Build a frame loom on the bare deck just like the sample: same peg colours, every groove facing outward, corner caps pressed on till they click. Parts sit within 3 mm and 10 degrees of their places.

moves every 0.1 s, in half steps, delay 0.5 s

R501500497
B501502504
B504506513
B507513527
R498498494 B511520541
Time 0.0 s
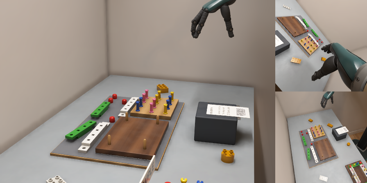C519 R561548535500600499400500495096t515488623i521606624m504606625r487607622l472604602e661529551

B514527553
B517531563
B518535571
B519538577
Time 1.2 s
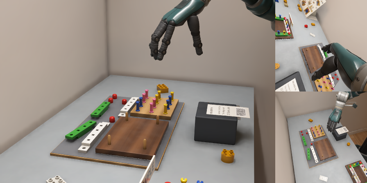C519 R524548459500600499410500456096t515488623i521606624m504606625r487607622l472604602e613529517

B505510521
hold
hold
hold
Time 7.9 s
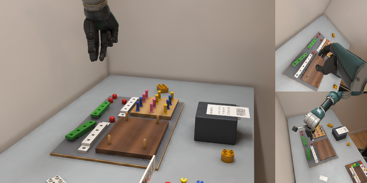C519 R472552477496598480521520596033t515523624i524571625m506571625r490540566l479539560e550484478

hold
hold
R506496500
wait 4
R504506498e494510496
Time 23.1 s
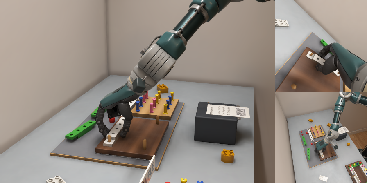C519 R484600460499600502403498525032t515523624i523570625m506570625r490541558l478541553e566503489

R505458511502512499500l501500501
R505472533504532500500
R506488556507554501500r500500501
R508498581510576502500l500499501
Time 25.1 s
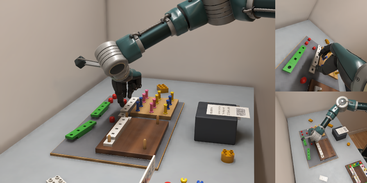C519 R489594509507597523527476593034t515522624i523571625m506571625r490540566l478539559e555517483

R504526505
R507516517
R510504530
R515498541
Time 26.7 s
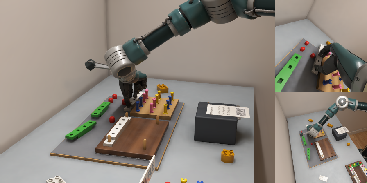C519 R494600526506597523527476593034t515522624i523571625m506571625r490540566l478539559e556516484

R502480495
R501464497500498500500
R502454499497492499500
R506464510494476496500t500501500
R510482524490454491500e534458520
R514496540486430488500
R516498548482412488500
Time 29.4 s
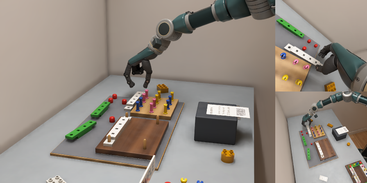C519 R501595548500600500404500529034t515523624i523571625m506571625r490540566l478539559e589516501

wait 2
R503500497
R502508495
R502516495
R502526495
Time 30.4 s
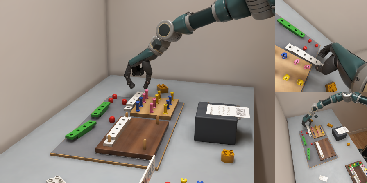C519 R501597548500600500404500529034t515523624i523571625m506571625r490540566l478539559e589516501

hold
hold
hold
Rt500504500i501495500m500495500
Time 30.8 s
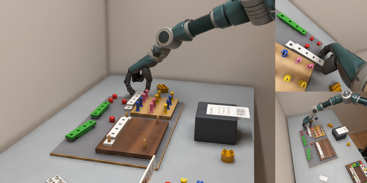C519 R501603548500600500404500529034t515523624i523571625m506571625r490540566l478539559e588520501

hold
Rt500504500i500495500m500495500
Rt500504500i500495500m500495500
Rt500504500i500495500m500495500
Rt500504500i500495500m500498500
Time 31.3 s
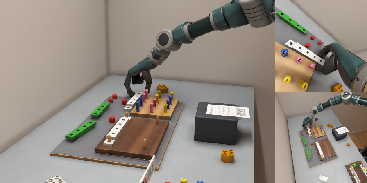C519 R501604548500600500404500529033t515523624i523571625m506571625r490540566l478539559e587522500

Rt500506499i499497499m500498499
Rt501518494i498492497m499492496r500500497l501500498
Rt503528489i498487495m499487494
Rt503529488i498485495m499486494r500500497l501501497
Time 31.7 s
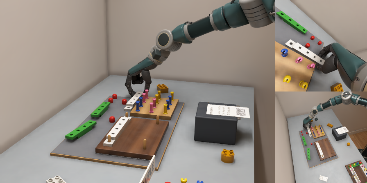C519 R501604548500600500404500529022t515528624i524565626m506565625r490540566l478539559e587522500

R503488497t503529488i498484494m500485493r500500497
R503472497r500500497l501500498
R502450495r500500497l500500498
R503430492m498485494r500500497l500500498
R505432476
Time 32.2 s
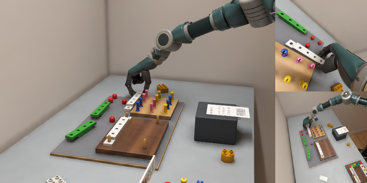C519 R501604548500600500404500529018t515530624i524563625m506564625r490540564l479539557e587522500

R509454449r500501497l500501498
R512478415500498500500
R516492387
R519498379r499501499l500501498
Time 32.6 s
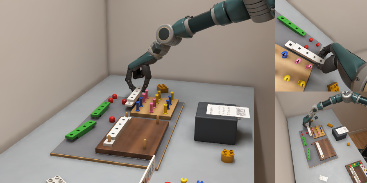C519 R501597547500600500404500529018t515530624i524563625m507563625r490540560l479540555e589518501

R518500388
R515502401e462430466
R513502421499498498500r500502499
R510502442e460460467
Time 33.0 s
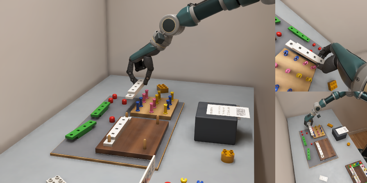C519 R503589536500600500404500529018t515530624i524563625m506563625r490541557l479541552e594505501

R509502459497500499500e480482484
R508500462e509506507
R506498463e525518518
R509500464501500502500e522520517
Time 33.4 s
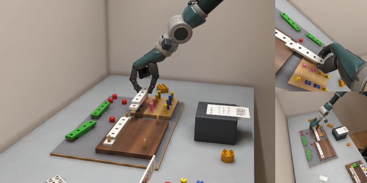C519 R506589514500600501404500528018t515530624i524563625m506563625r490542556l478542551e589486494

R507500465e514516512
R507500465e510512509
R508500456
R513500423500498500500
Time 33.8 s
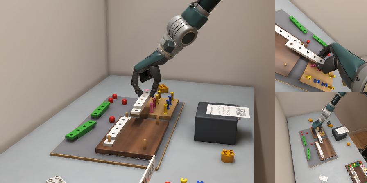C519 R507589507501600499404501527018t515530624i524563625m506563625r490543556l478542550e586480491

R519500390
R520498381
R516500398500498500500
R510508431
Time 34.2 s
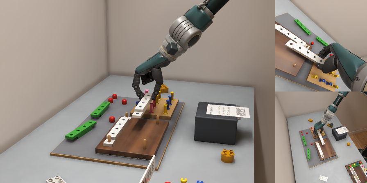C519 R508589500500600500404500527018t515530624i524563625m506563625r490543556l478542550e592484494

R505516461
R503512486
hold
hold
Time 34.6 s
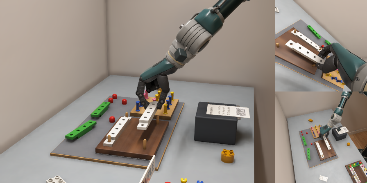C519 R511589479500600500404500527018t515530624i524563625m506563625r490543556l478542550e597490498

hold
hold
hold
R500500500
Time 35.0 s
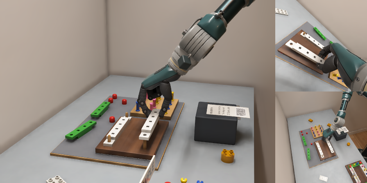C519 R512591472500600500403501526018t515530624i524563625m506563625r490543556l478542550e595494499

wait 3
R503502497499500503500
R505504496500502506500
R505506496500502506500
R503508497
R502512499
R502512499
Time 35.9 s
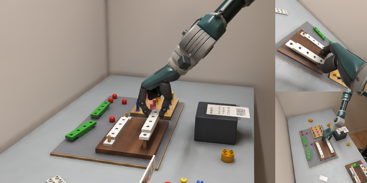C519 R512592472500600500403501526018t515530624i524563625m506563625r490543556l478542550e595494499

R501512497
R503512497
R504512498
R506510498
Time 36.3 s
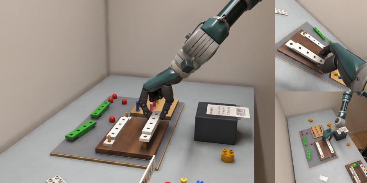C519 R512593472497600500404498527018t515530624i524563625m506563625r490543556l478542550e596496500

R506510498
R503512497t503528489i497483494
R504514498
R504512498
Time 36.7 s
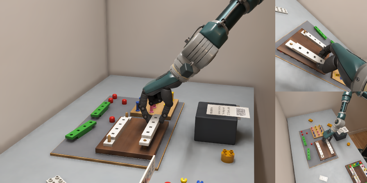C519 R512596472497600500404497526018t515530624i524563625m506563625r490543556l478542550e595498500

R504510498
hold
hold
hold
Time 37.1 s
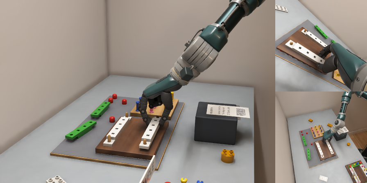C519 R512598472497600500404497526018t515531624i524564625m505564625r490543556l478542550e594499500

Rt502517495i499489497m500490496
Rt500503499i500498499m500498499
Rt500499500i500501500m500501500
Rt500499500i500501500m500501500
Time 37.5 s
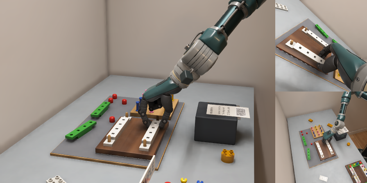C519 R512600472497600500404497526018t515531624i523564625m505564625r490543556l478542550e593501500

Rt500498500i500501500m500501500
Rt500497500i500502500m500502500
Rt500493500i499506499m500506499r500498502l500499502
Ri499506499m500506499r500499503l500499503
Rt500497500i500503500m500503500r500498507l501498506
Rr500500505l500499504
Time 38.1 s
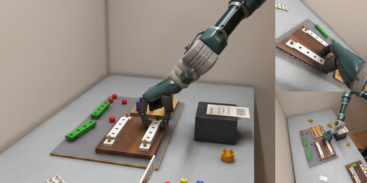C519 R513600472497600500404498526022t515529624i524566626m506566626r490543556l478542550e593501500

R501492497m501499500r500500502l500500502
R501476497r500500502l500500502
R497462499
R487460499500502500500r500500502
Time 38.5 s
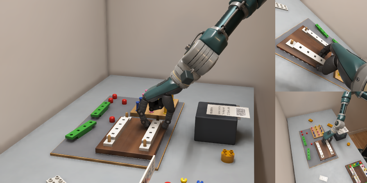C519 R513600472498600499404498526035t515523624i523572625m506572625r490542558l478541553e594501500

R462470498500504500500r500500502l501500502
R425484501499508498500
R390496502499512498500r500499501
R370502500501514497500r500499501
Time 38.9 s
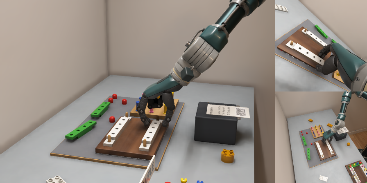C519 R513597472497600500404498527034t514523624i523572625m507572625r490541563l478540557e594499500

R364500500502516499500
R362498501502516499500l500499500
R372498504502514499500
R392500502500512500500
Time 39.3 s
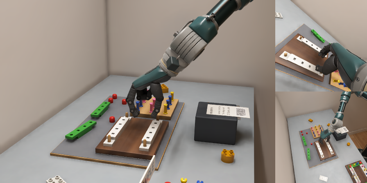C519 R502592473498600499405498531034t514523624i523572625m507571625r490541565l479540559e590497498

R423504502500510500500
R458514502
R486518502
R501512502
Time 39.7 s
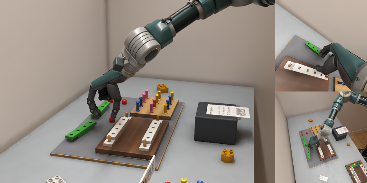C519 R474592474500600500409500540034t514523624i523572625m507571625r490540566l479539559e570506492

hold
hold
R502498499
R502502499
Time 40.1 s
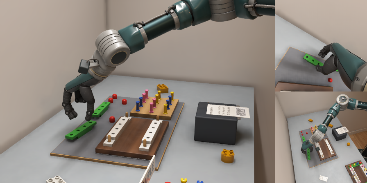C519 R459594474501600499411501545034t514523624i523572625m507571625r490540566l479539559e557516485

R504510498
R506518498
R506526498
R504530498501500502500
R502530499
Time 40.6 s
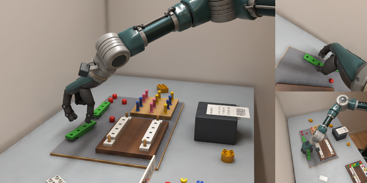C519 R459596474501600500411501545034t514523624i523572625m507571625r490540566l479539559e557516485

R502522499
hold
hold
hold
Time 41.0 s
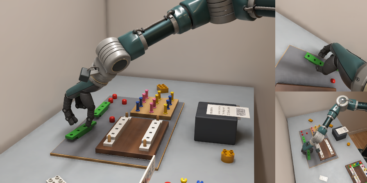C519 R460599474501600500411501545034t514523624i523572625m507571625r490540566l479539559e556517484

R504498500
Ri500498500m500499500
Rt501504500i500495500m500495500
R504498498i500495500
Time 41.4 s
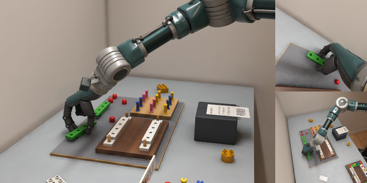C519 R459604474500600500411500545034t514523624i523572625m507571625r490540566l479539559e555519483

Ri500495500m500495500
Rt500503500i500495500m500495500
Ri500495500m500495500
Rt500503500i500494500m500495500
Ri500498499m500499499
Rt501515496i499493497m499494497r500500498l500501498
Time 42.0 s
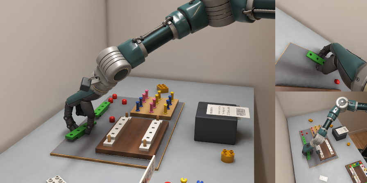C519 R460604474500600500411500545027t515525624i524568625m507568625r490540566l479539559e555519483

Rt503527491i498489496m499489495r500500497l501500497
Rt503530488i498486495m499487494r500500497l501501497
R502486499t503530489i498484495m499486494r500500497l501501497
R502468499m499485494r500500497
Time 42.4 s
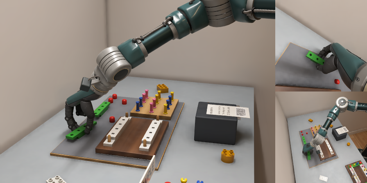C519 R460604474500600500411500545021t515526624i524563626m507563626r490540566l479539559e555518483

R504444498500502500500r500500497l500500498
R507428497500504500500t504530488r500500497l500500498
R518436486500518500500
R533460475500536500500i497485494r500501497l500501498
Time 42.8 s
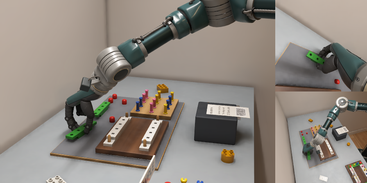C519 R460604474500600500411500545018t515529624i524563625m506563625r490540563l479539557e555518483

R554482454500560500500
R571494442500582500500
R584498430500596500500r500501499l500501499
R587500429499602498500
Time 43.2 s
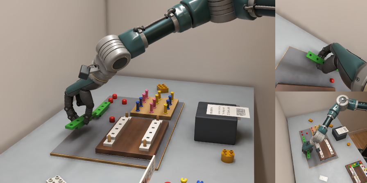C519 R460595474500600500411500546018t515529624i525562626m506562625r490540560l479540554e557516485

R587500429499600498500
R583502433501594497500r499501499
R568502446501576497500
R549506462501556497500e477514475
